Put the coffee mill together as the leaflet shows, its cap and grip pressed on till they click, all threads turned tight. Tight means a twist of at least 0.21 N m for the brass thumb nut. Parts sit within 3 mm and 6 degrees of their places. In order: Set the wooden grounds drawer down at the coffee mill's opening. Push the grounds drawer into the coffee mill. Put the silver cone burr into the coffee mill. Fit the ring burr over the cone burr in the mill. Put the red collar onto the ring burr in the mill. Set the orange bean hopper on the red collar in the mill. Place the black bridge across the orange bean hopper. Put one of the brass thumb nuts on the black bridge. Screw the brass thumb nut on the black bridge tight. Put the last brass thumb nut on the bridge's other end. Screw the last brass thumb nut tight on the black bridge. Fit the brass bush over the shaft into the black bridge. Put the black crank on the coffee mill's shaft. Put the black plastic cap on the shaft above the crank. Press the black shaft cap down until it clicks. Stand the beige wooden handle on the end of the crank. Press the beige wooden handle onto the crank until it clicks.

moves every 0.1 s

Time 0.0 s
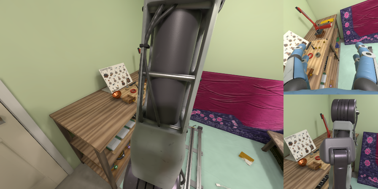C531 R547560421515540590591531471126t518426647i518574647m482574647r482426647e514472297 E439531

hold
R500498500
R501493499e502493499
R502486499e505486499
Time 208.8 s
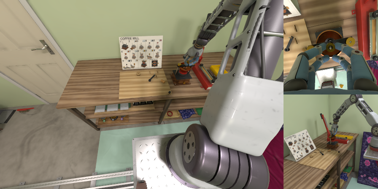C554 R594614414502598522600499492019t518482647i518517647m482511645r482489645e570496329 E494554

R499506500
R500506500
R500506500
R500506500
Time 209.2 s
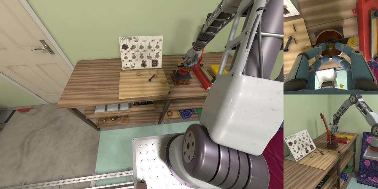C554 R594617414502598522600499492019t518482647i518518647m482511645r482489645e570497330 E494554

R500506500
R500506500
R500506500
R500506500
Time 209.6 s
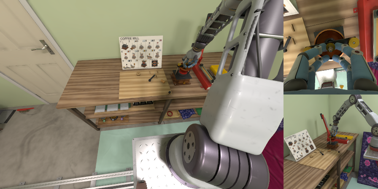C554 R594620414502598522600499492019t518482647i518517647m482511645r482489645e570498331 E494554

R500505499
R500504499
R500500500
Ri500492498m500499500r500501500
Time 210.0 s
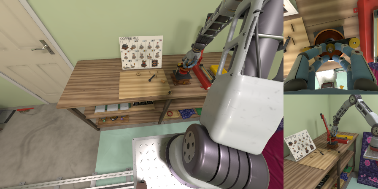C554 R594620414502597522600499492018t518483646i518517647m482511645r482489645e571499331 E494554

hold
Ri500491497
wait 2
Rt500504499i500494498
R499500499t500501500i500498500
Rt500499500i500501500
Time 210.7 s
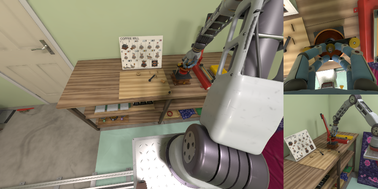C554 R594620414502598522600499492020t518482647i518518647m482510645r482490645e570499331 E494554

Rm500501500r500499500
Rt500499500i500501500m500502500r500498500
Rt500499500
Rt500497500i500503500m500504500r500496500
Rt500494500i500508500m500510501r500490501
Rt500491500i500512499m500514501r500486501
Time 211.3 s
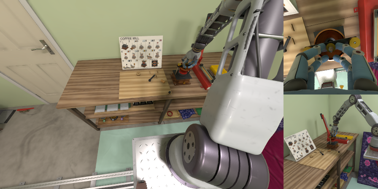C554 R594620414502598522600499492027t518478647i518521647m482515645r482485645e570498331 E494554

Ri500511499m500512501r500488501
Rt500497500i500505499
Ri500499500m500504501
Rr500498501
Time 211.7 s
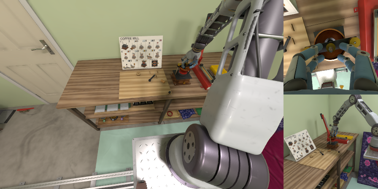C554 R594620414502598522600499492042t518472647i518530646m482527646r482473646e570499331 E494554

hold
hold
R500487500
R498474501500497500500t500502500i500498500m500498500r500502500
